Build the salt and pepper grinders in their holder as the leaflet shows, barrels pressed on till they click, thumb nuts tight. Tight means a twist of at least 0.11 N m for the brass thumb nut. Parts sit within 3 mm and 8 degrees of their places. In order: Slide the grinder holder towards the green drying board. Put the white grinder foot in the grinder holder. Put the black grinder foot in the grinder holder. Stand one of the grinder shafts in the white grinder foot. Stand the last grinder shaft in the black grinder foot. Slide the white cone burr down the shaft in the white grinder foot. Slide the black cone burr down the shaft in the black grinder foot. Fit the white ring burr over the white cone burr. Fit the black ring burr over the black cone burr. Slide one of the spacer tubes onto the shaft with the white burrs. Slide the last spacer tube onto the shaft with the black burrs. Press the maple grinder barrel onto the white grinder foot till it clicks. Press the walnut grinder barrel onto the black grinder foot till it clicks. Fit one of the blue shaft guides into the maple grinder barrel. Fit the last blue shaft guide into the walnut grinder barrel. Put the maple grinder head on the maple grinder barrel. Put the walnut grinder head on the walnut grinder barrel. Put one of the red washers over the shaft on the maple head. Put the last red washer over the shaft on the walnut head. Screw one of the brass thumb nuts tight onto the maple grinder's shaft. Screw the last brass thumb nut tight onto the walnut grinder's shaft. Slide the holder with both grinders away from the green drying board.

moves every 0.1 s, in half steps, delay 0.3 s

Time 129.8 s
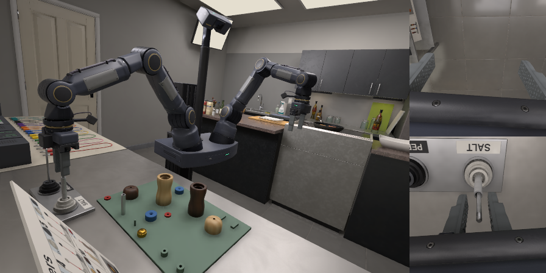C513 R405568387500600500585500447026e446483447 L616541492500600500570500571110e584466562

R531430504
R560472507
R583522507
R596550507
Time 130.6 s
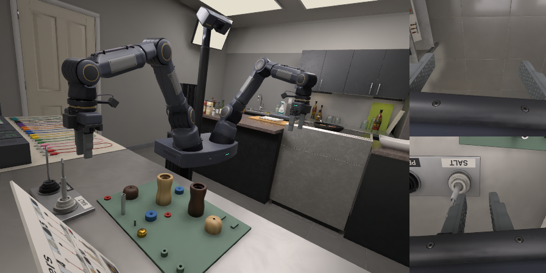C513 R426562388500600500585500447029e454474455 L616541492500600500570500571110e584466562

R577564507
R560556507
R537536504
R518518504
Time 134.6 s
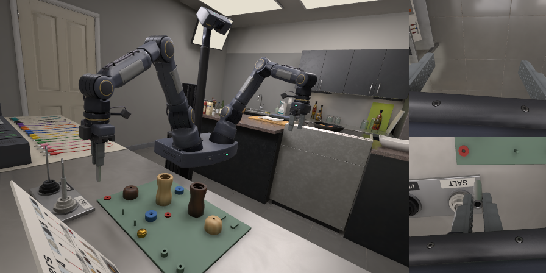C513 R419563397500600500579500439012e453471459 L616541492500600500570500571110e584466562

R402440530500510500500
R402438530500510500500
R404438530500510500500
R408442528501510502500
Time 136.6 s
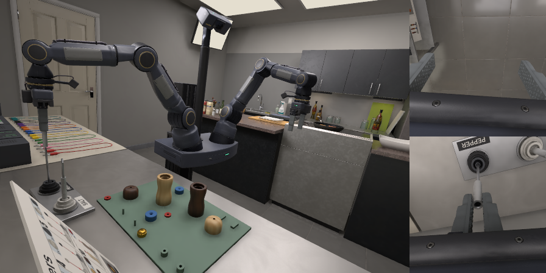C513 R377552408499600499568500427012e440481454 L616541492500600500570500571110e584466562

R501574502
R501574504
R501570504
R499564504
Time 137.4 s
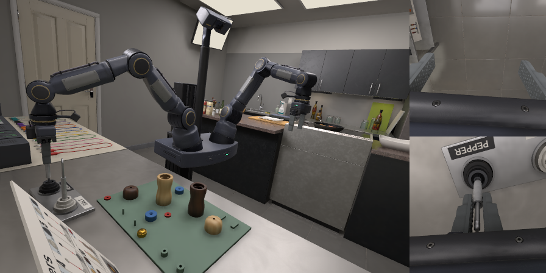C513 R377580408499600500568500427012e436488449 L616541492500600500570500571110e584466562

hold
hold
hold
R499498503500500500515
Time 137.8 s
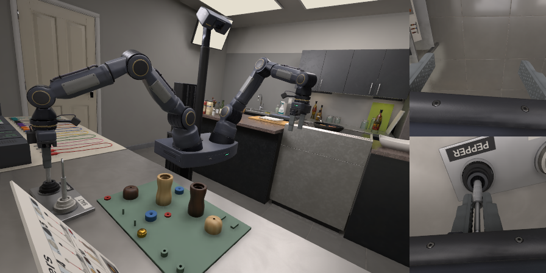C513 R377581408499600499568500427012e436489449 L616541492500600500570500571110e584466562

R499500503500500500514
hold
R501498504
hold
hold
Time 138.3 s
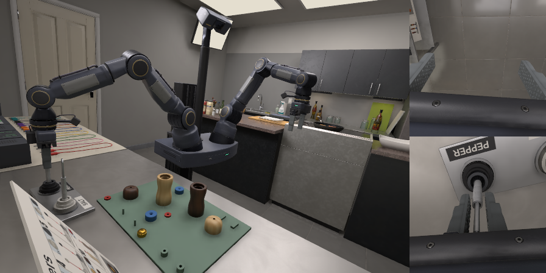C513 R377581408499600500568501427027e435489448 L616541492500600500570500571110e584466562

hold
hold
hold
hold
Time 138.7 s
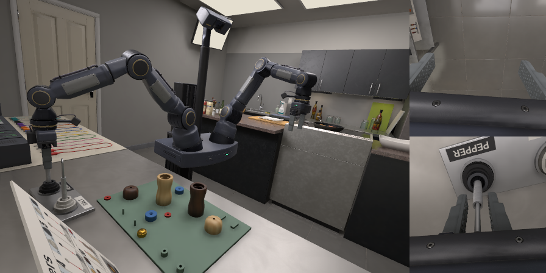C513 R377581408499600500568501427026e436489449 L616541492500600500570500571110e584466562

hold
hold
hold
R499480503
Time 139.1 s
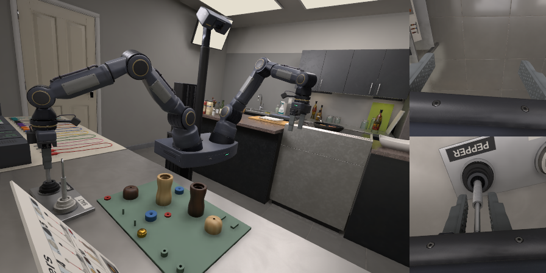C513 R377581408499600500568501427026e436489449 L616541492500600500570500571110e584466562

R499458503
R501434502
R501424504
R499420504
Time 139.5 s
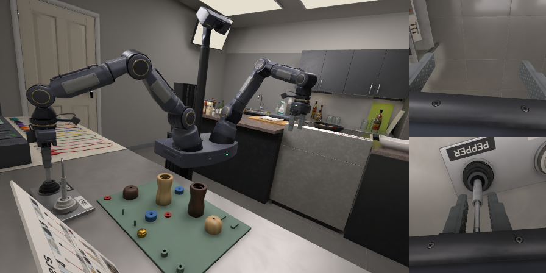C513 R377576408499600500568501427026e436487449 L616541492500600500570500571110e584466562

R501420504500500500540
R518430502499500498540
R539446503499498498540
R574468506500494500540
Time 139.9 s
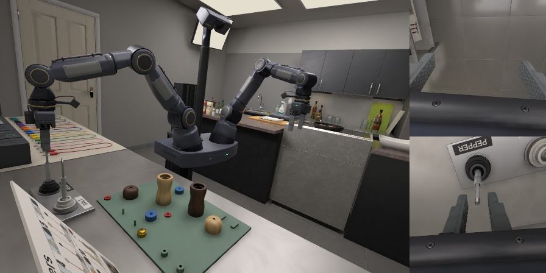C513 R377560408499600499568501427026e439483453 L616541492500600500570500571110e584466562

R600488507500492500540
R615498506500492500532
R615500506502492499500
R615500506501490497500
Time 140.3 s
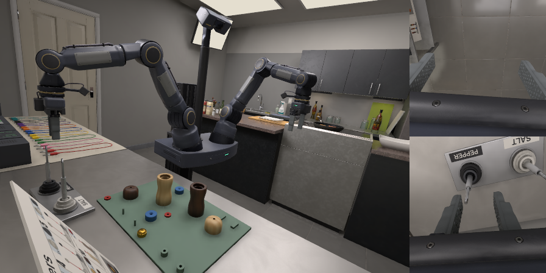C513 R394554408499600499571500430061e447474460 L616541492500600500570500571110e584466562

R615498506499490498500
R617498507499492498500
R615500506500492500500
R615502506502492499500
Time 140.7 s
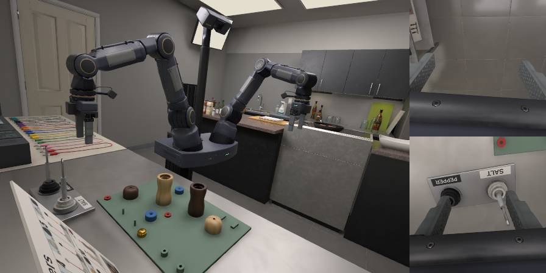C513 R415555409499600499575500434072e454466470 L616541492500600500570500571110e584466562

R616506506501490497500
R615514506501492497500
R612526505499492498500
R606540505500496500500
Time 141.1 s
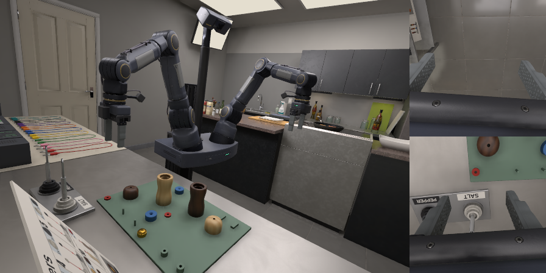C513 R438556410499600500579500439072e456462479 L616541492500600500570500571110e584466562

R603552504
R595560505
R587564505
R568552506
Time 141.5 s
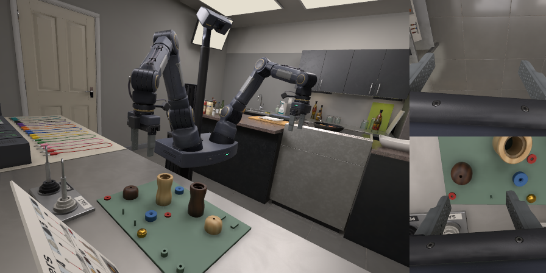C513 R461563411499600500581501441072e456463477 L616541492500600500570500571110e584466562

R546534503
R522516503
hold
hold
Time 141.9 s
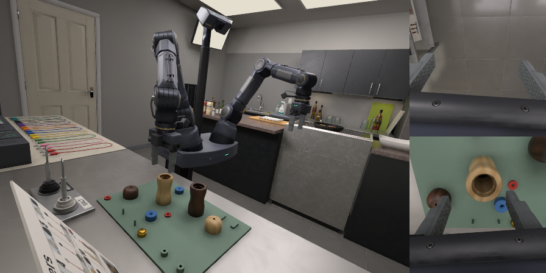C513 R475574412499600500581501441072e458465469 L616541492500600500570500571110e584466562

hold
hold
hold
R498500501
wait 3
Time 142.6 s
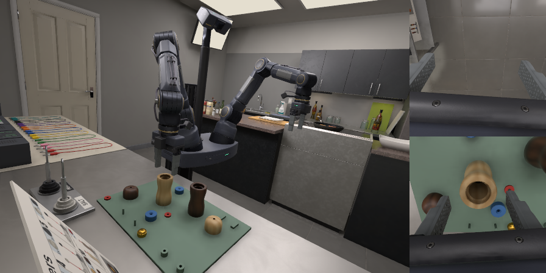C513 R476575412500600500581500441072e458465469 L616541492500600500570500571110e584466562

R501510502
R501522502
R501536502
R499542503
R499538503
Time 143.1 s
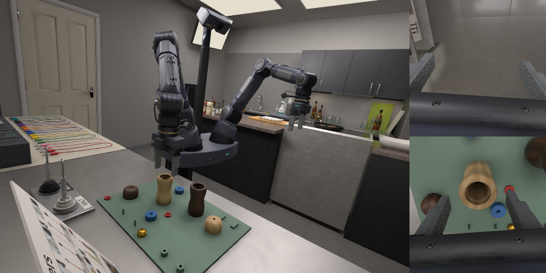C513 R476578411500600500581500441072e459466467 L616541492500600500570500571110e584466562

R499524503
R499510503
hold
hold
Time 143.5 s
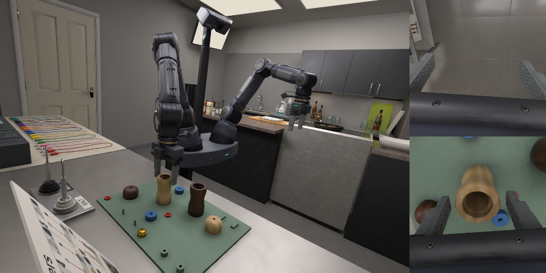C513 R476585411500600500581500441072e460468462 L616541492500600500570500571110e584466562

R501498502499500498474
hold
hold
hold
hold
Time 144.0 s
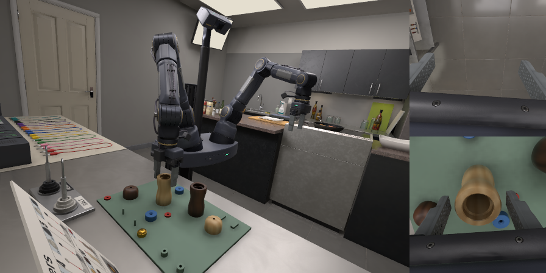C513 R476585411500600500581500441072e460468461 L616541492500600500570500571110e584466562

hold
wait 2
R496482501
R487462498
R462442488500498500500
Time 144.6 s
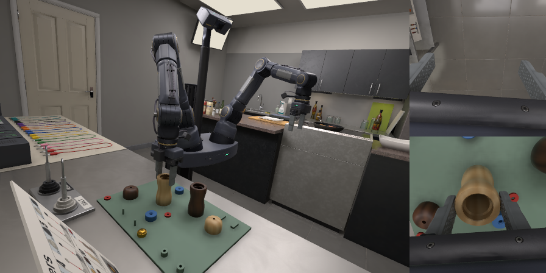C513 R476585411500600500581500441054e460468461 L616541492500600500570500571110e584466562

R438432481
R422424477500498500500
R419422474
R419422476501496502500
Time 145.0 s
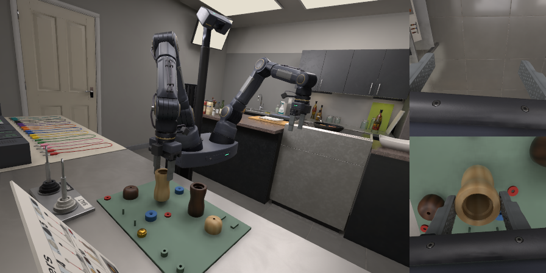C513 R471577410500600500581500442054e458466468 L616541492500600500570500571110e584466562

R417422476
R419422476
R419422474498498501500
R419422474
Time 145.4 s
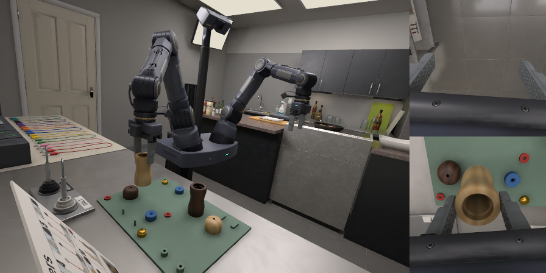C513 R453560403500600500583500444054e456464472 L616541492500600500570500571110e584466562

R419424476500498500500
R419424476500496500500
R415428475
R410450473
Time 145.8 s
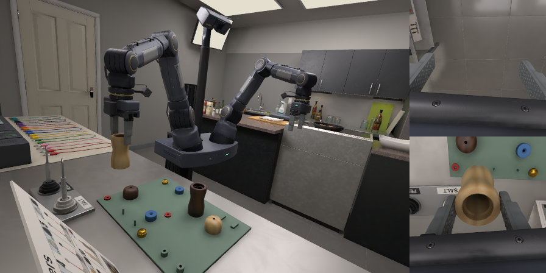C513 R438546398500600500583500445054e456465471 L616541492500600500570500571110e584466562

R400472470e470540440
R398500468
R407522471
R436540480
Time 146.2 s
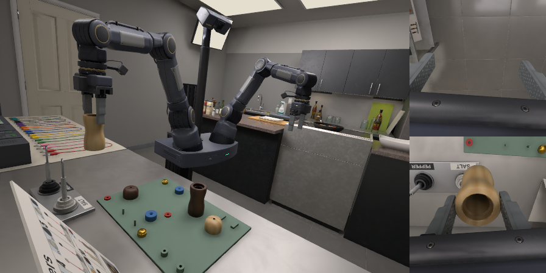C513 R417533391500600500584500446054e452471461 L616541492500600500570500571110e584466562

R468548492
R489556500
R501562504
R504574505
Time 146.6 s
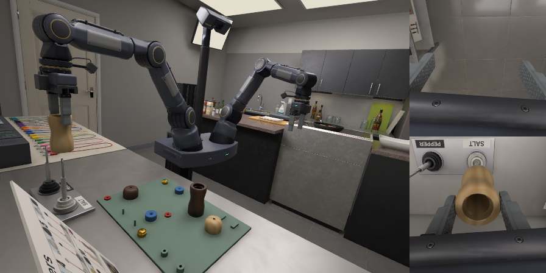C513 R404539386500600500584500446054e446479452 L616541492500600500570500571110e584466562

R506586504
R506588504
R506588506
R505570507
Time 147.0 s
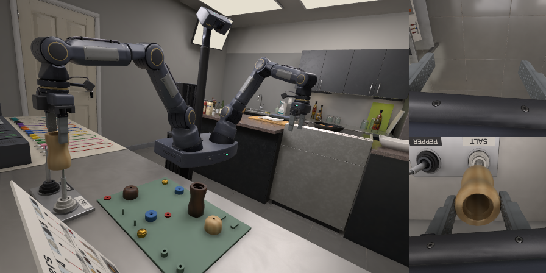C513 R404553386500600500584500446054e446481450 L616541492500600500570500571110e584466562

R502550506
R501524504
hold
R501498502500498500500
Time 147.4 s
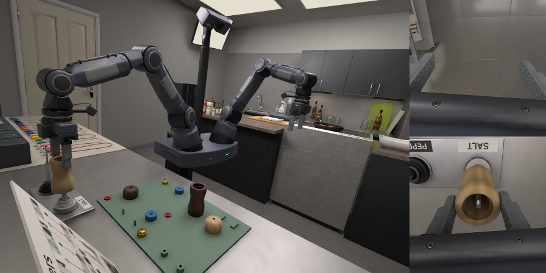C513 R405570387500600500584500446054e445483448 L616541492500600500570500571110e584466562

R501496502
hold
hold
hold
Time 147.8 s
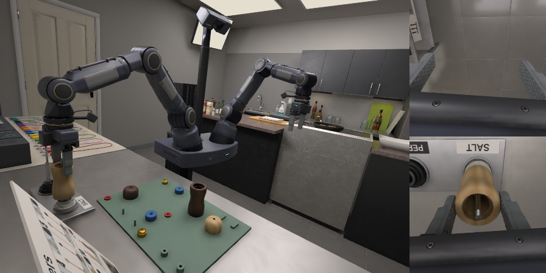C513 R405573387500600500585500447054e445484447 L616541492500600500570500571110e584466562

hold
R501496504
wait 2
R499498504
hold
R499504504
R499516503
R499526503
R501524502
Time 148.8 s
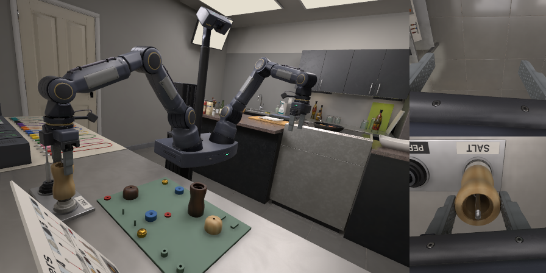C513 R405573387500600500585500447054e445484447 L616541492500600500570500571110e584466562

R501520504
R501516502
R499516504
R499518503
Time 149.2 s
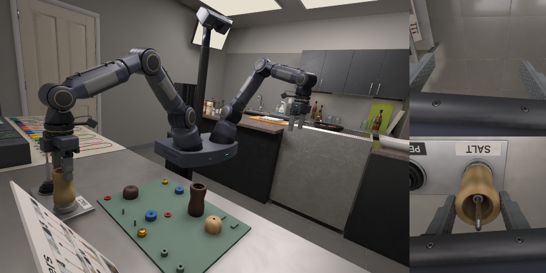C513 R405578387500600500585500447054e444486446 L616541492500600500570500571110e584466562

R499520504
hold
R501508504
R501502504
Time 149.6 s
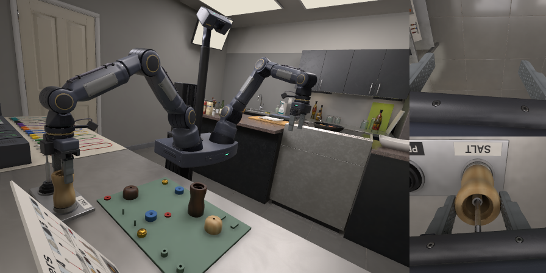C513 R405580387500600500585500447054e444486445 L616541492500600500570500571110e584466562

R501498504
R501492504
R501490504
R499490503
hold
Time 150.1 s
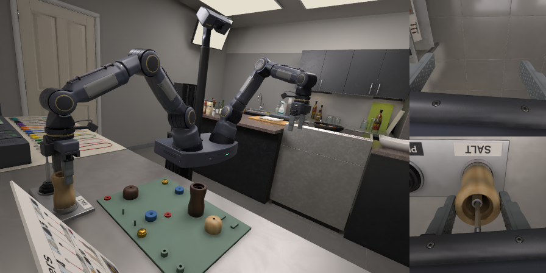C513 R405580387500600500585500447054e444486445 L616541492500600500570500571110e584466562

hold
hold
hold
R501500502
